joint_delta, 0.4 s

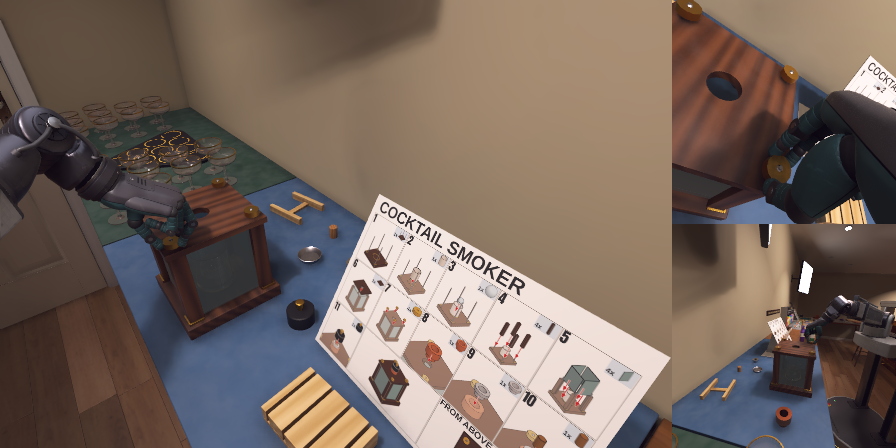R joints -33 98 58 -32 -79 63, 604 250 1078, 1 1 -100, 88 -48 1, 18, tips 14 29 122, 25 62 123, 5 63 122, -8 29 64, -17 31 57. Torso joints 706. Base. Camera 366 -294 1457, 65 52 -56, 61 -79 -2

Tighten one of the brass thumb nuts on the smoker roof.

R495499508481465558485t510531486i496484495m500486494r499500499l501500501 B500500500
